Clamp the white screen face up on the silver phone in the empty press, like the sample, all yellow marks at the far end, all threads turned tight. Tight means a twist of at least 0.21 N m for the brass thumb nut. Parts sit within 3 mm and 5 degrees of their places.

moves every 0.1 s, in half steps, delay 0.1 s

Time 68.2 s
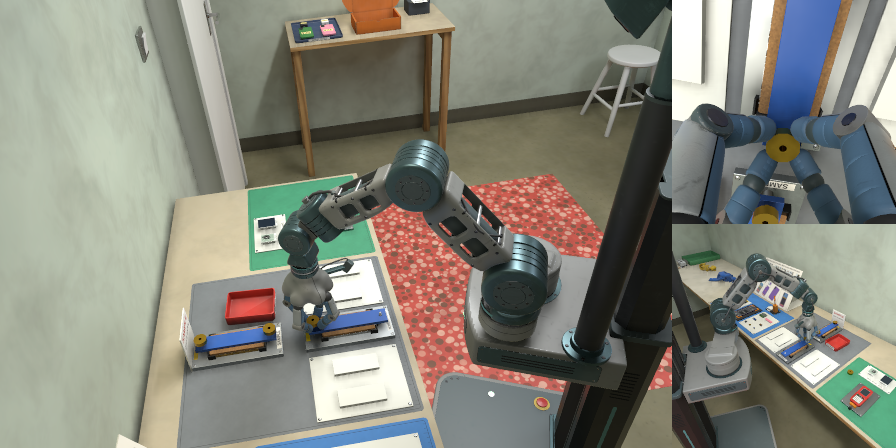C539 R469741462500600500438500421025t500477656i522500656m500521656r478500656e526634444

R501498502500612500500e504502498
R503498501498614501500
R503498501498614501500
R503498501500612500500
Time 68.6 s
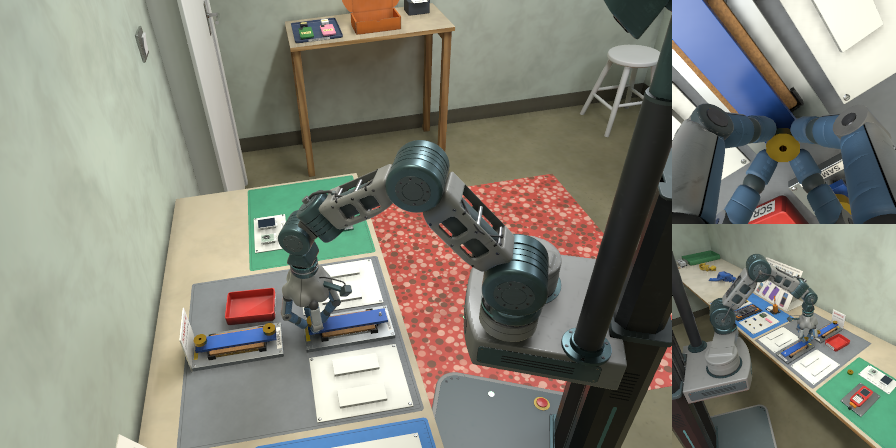C539 R469741462499600500400499491025t500477656i522500656m500521656r478500656e526634444

R503498501499612498500e504504498
R502498499500614500500
R502498499500614500500
R502498499498612501500
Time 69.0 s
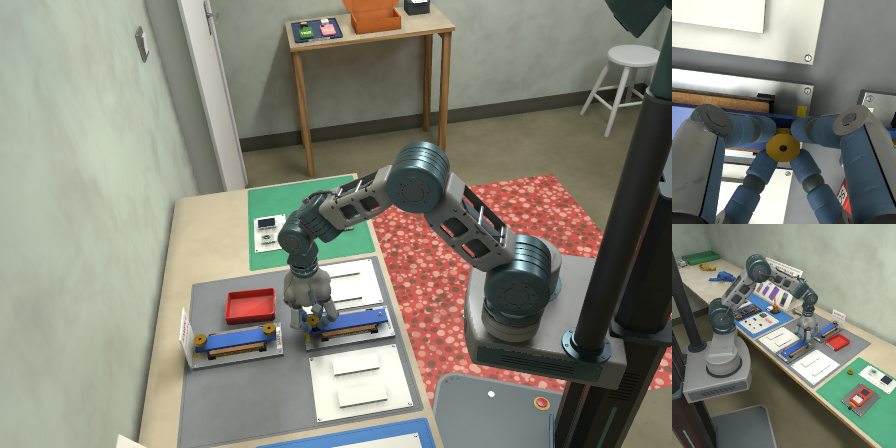C539 R469741462500600501426500567025t500477656i522500656m500521656r478500656e526635443

R502498499498612501500
R502498499500612500500e505502498
R502498499500614500500
R501498497500614500500
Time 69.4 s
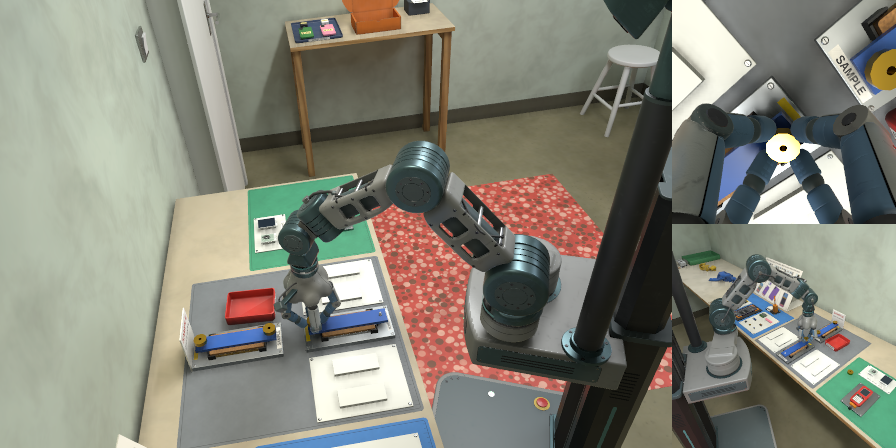C539 R469741462500600500498500600025t500477656i522500656m500521656r478500656e526635443

R499498498500612500500
R499498498500612500500
R499498498498612501500e506502499
R499498498498612501500
